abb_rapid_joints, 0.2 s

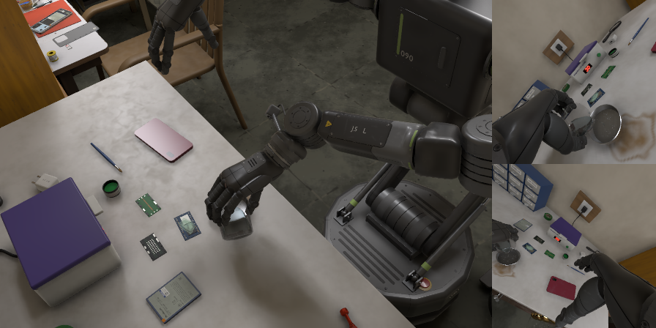R joints 110 44 -67 94 -106 98 -135, 540 -224 251, 0 0 -100, 100 0 0, 96, tips 15 -12 123, 21 106 124, 4 106 125, -13 107 122, -28 104 102. L joints 108 20 -108 95 40 -61 79, 623 15 57, 38 7 -92, -90 25 -35, 57, tips 15 -12 124, 21 -84 125, 4 -84 125, -12 -82 121, -27 -81 109. Torso joints 236. Camera 851 494 784, -33 -58 -75, -81 58 -9
T_ROB_R: MoveAbsJ [109.9,43.9,-66.5,93.6,-105.6,98.2,-134.7], vmax, fine, tool0;
T_ROB_R: g_MoveTo 96.0;
T_ROB_R: Set_thumb [14.9,-12.0,123.1];
T_ROB_R: Set_index [21.1,105.6,124.2];
T_ROB_R: Set_middle [3.9,106.3,125.3];
T_ROB_R: Set_ring [-12.6,106.7,121.6];
T_ROB_R: Set_little [-28.2,104.3,102.2];
T_ROB_L: MoveAbsJ [108.0,20.0,-108.1,95.0,39.5,-61.4,79.3], vmax, fine, tool0;
T_ROB_L: g_MoveTo 56.9;
T_ROB_L: Set_thumb [15.5,-12.4,124.3];
T_ROB_L: Set_index [21.1,-84.2,125.3];
T_ROB_L: Set_middle [4.0,-84.3,125.2];
T_ROB_L: Set_ring [-12.0,-81.8,121.3];
T_ROB_L: Set_little [-27.5,-80.7,109.3];
Set_torso [236.0];

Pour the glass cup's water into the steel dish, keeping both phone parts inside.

T_ROB_L: MoveAbsJ [108.2,19.1,-108.7,95.2,38.1,-62.9,79.5], vmax, fine, tool0;
T_ROB_L: g_MoveTo 42.3;
T_ROB_L: Set_thumb [16.4,-38.9,119.3];
T_ROB_L: Set_index [20.9,-69.6,124.2];
T_ROB_L: Set_middle [4.1,-75.7,124.0];
T_ROB_L: Set_ring [-11.6,-77.9,120.8];
T_ROB_L: Set_little [-27.4,-80.5,109.3];
